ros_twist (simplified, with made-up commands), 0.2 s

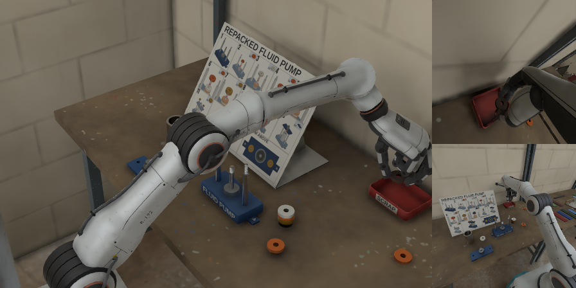R 860 -71 90, 2 -1 -100, 64 -77 2, 31, tips 21 39 177, 34 90 178, 9 91 177, -14 61 80, -31 59 72. Base. Camera -153 -884 1104, 41 68 -60, 86 -52 0

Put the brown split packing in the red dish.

twist: {linear: {x: 0.033, y: -0.019, z: -0.100}, angular: {x: -0.02, y: 0.03, z: -0.33}}
gripper: {position: 0.016}
thumb: {thumb_x: 0.000, thumb_y: 0.000, thumb_z: 0.000}
index: {index_x: 0.000, index_y: 0.000, index_z: 0.000}
middle: {middle_x: 0.000, middle_y: 0.000, middle_z: 0.000}
ring: {ring_x: 0.000, ring_y: 0.000, ring_z: 0.000}
little: {little_x: 0.000, little_y: 0.000, little_z: 0.000}
cmd_vel: {linear: {x: 0.000, y: 0.000}, angular: {z: 0.00}}
